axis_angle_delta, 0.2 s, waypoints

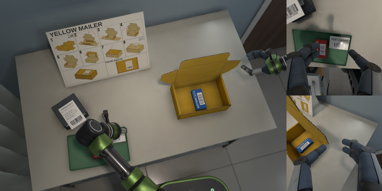R 654 -229 983, 51 57 -64, 74 -67 -1, 40, tips 0 -29 145, 12 28 147, -12 28 146. L 436 402 918, 17 8 -98, 3 -100 -7, 75, tips 0 47 146, 12 -46 147, -12 -46 147. Base. Camera 158 316 2144, 33 -6 -94, -14 -99 1

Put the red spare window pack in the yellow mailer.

right position: 0.0 0.0 0.0; gripper: 4.0; thumb: 0.0 0.0 0.0; index: 0.0 0.0 0.0; middle: 0.0 0.0 0.0
left position: -3.0 6.0 -3.7; rotation: -0.99 -0.11 0.01 2.8; gripper: 7.6; thumb: 0.0 0.0 0.0; index: 0.0 0.0 0.0; middle: 0.0 0.0 0.0
base: 0.0 0.0 0.0
